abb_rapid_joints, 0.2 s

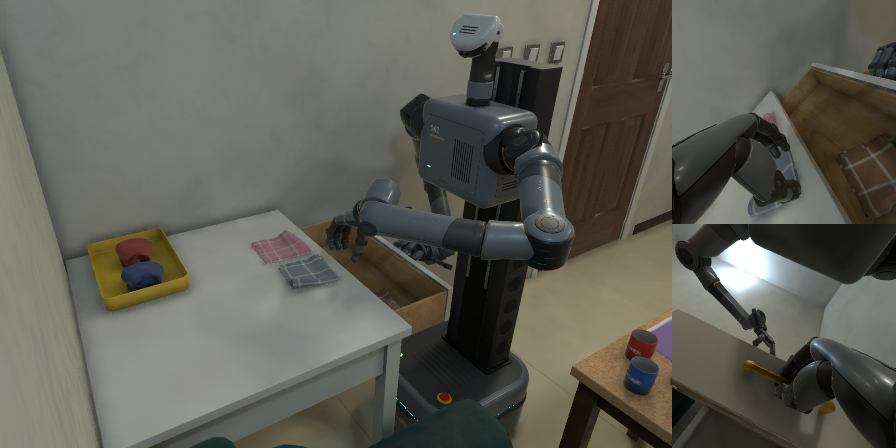R joints -38 33 -62 99 26 81 -36, 211 -78 695, 94 27 -18, 19 -1 98, 0, tips 17 45 121, 24 54 124, 6 47 123, -13 48 120. L joints 50 59 -53 107 -85 54 133, 466 21 853, 16 -6 -99, 2 100 -5, 43, tips 17 -17 124, 26 -76 125, 6 -77 125, -15 -77 121. Torso joints 551. Base. Camera 1042 924 1477, -46 -76 -46, -86 51 0
T_ROB_R: MoveAbsJ [-37.7,33.2,-61.7,98.8,25.8,80.8,-36.4], vmax, fine, tool0;
T_ROB_R: g_MoveTo 0.0;
T_ROB_R: Set_thumb [17.2,44.6,121.4];
T_ROB_R: Set_index [24.2,54.5,124.0];
T_ROB_R: Set_middle [5.6,47.5,123.4];
T_ROB_R: Set_ring [-12.6,47.6,120.0];
T_ROB_L: MoveAbsJ [50.0,58.9,-53.3,107.0,-84.9,54.5,133.5], vmax, fine, tool0;
T_ROB_L: g_MoveTo 43.3;
T_ROB_L: Set_thumb [16.9,-16.7,123.6];
T_ROB_L: Set_index [26.2,-76.3,124.7];
T_ROB_L: Set_middle [5.6,-76.6,124.6];
T_ROB_L: Set_ring [-15.3,-77.1,121.0];
Set_torso [551.4];
Set_base [0.0,0.0,0.0];

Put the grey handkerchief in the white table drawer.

T_ROB_R: MoveAbsJ [-37.9,33.3,-61.8,99.0,25.5,81.0,-36.5], vmax, fine, tool0;
T_ROB_R: Set_thumb [22.3,71.0,106.8];
T_ROB_R: Set_index [23.2,37.6,116.0];
T_ROB_R: Set_middle [5.6,41.1,120.0];
T_ROB_R: Set_ring [-12.7,45.9,118.8];
T_ROB_L: MoveAbsJ [54.5,52.2,-55.2,98.3,-84.2,57.7,131.7], vmax, fine, tool0;
T_ROB_L: g_MoveTo 43.4;
T_ROB_L: Set_thumb [17.0,-16.5,123.6];
T_ROB_L: Set_index [25.9,-76.4,124.7];
T_ROB_L: Set_middle [5.6,-76.7,124.5];
T_ROB_L: Set_ring [-15.0,-77.5,121.0];
